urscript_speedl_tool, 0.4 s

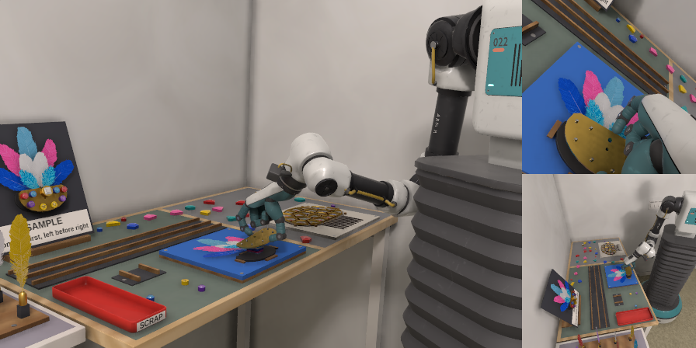R 12 340 1088, 0 100 0, -81 0 59, 30, tips 16 16 109, 16 77 109, 7 45 63, -10 43 56, -22 42 51. Base. Camera 391, 1 18 98, 100 -4 0

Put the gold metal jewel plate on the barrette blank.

speedl(in_tool([0.001, 0.001, 0.001, -0.01, 0.23, -0.04]), a=5)
rq_move(216)
set_thumb([0.000, 0.000, 0.000])
set_index([0.000, 0.000, 0.000])
set_middle([0.000, 0.000, 0.000])
set_ring([0.000, 0.000, 0.000])
set_little([0.000, 0.000, 0.000])
set_base([0.000, 0.000, 0.000])
